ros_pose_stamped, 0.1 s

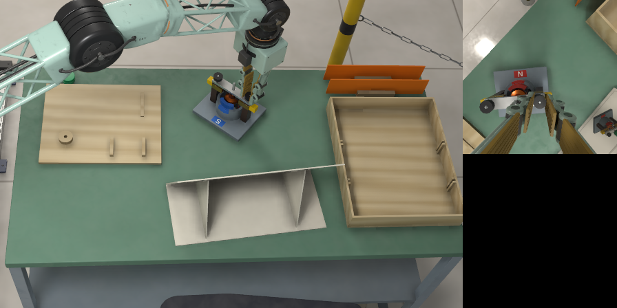R 1109 -56 141, 0 0 -100, 15 -99 0, 25. Base. Camera 249 -1007 1740, 37 42 -83, 84 -53 10
pose: {position: {x: 1.1094, y: -0.0560, z: 0.1413}, orientation: {x: -0.997, y: -0.075, z: -0.002, w: 0.001}}
gripper: {position: 0.0251}
base: {forward: 0.0000, left: 0.0000, turn_left: 0.000}

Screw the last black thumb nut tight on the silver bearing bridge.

pose: {position: {x: 1.1092, y: -0.0569, z: 0.1423}, orientation: {x: -0.997, y: -0.078, z: -0.002, w: 0.001}}
gripper: {position: 0.0374}
